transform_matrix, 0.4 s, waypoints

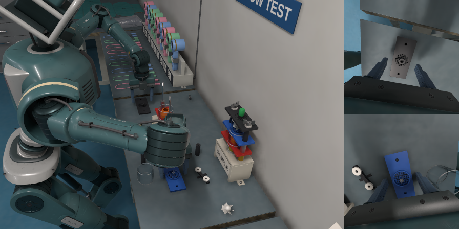R 377 -195 23, 0 -5 -100, -100 0 0, 74. L 353 268 45, 0 5 -100, 100 -2 0, 74. Base. Camera 159 -887 790, 23 78 -58, 96 -27 3
right matrix: -0.003 -1.000 -0.004 0.377 -0.999 0.003 -0.050 -0.195 0.050 0.004 -0.999 0.023; gripper: 0.074
left matrix: 0.022 1.000 0.001 0.353 0.998 -0.023 0.052 0.268 0.052 0.000 -0.999 0.045; gripper: 0.074
base: 0.000 0.000 0.000

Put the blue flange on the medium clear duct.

right matrix: -0.003 -1.000 -0.002 0.377 -0.999 0.003 -0.049 -0.195 0.049 0.002 -0.999 0.013
left matrix: 0.021 1.000 0.005 0.354 0.998 -0.021 0.054 0.269 0.054 0.004 -0.999 0.046
